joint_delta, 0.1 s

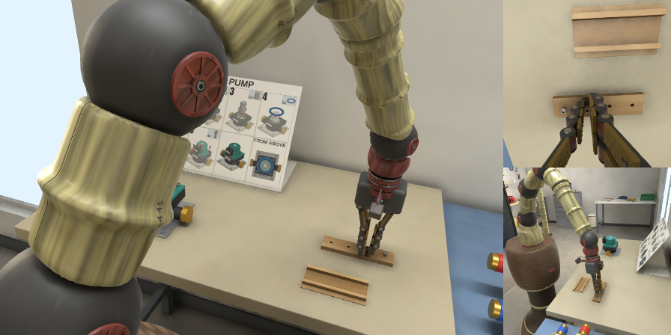R joints 9 29 26 87 5 32 -29, 657 -86 36, 10 3 -99, -27 96 0, 8. Torso joints 259. Base. Camera -78 -266 618, 72 49 -49, 58 -81 4

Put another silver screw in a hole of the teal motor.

R500492496503499509501492 B500500500
